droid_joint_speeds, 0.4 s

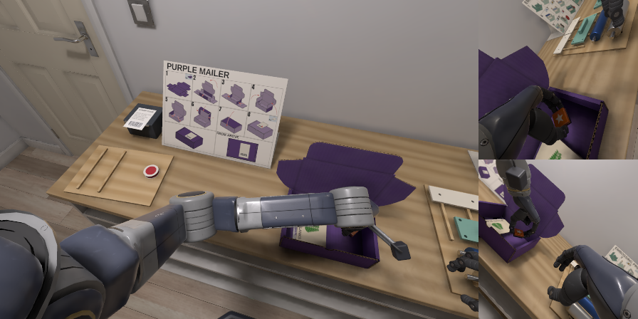R joints 96 5 -30 118 58 -101 -57, 338 -379 137, 30 8 -95, 92 25 31, 39, tips 15 20 124, 24 74 126, 6 74 125, -10 41 67, -21 39 60. L joints -14 48 -62 76 19 -72 40, 440 -192 70, 0 2 -100, -80 60 1, 29, tips 15 -23 125, 24 -67 125, 6 -67 125, -10 -42 56, -22 -42 51. Torso joints 600. Base. Head 16 50. Camera 107 18 657, 62 18 -77, 28 -96 0

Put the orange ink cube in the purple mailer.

[0.00, 0.00, 0.00, -0.01, 0.00, 0.01, -0.01, 0.59, 0.000, 0.000, 0.000, 0.000, 0.000, 0.000, 0.000, 0.000, 0.000, 0.000, 0.000, 0.000, 0.000, 0.000, 0.000, -0.04, -0.14, -0.06, -0.24, -0.12, 0.30, 0.04, 0.85, 0.000, 0.000, 0.000, 0.000, 0.000, 0.000, 0.000, 0.000, 0.000, 0.000, 0.000, 0.000, 0.000, 0.000, 0.000, 0.003, 0.000, 0.000, 0.000, 0.00, 0.00]
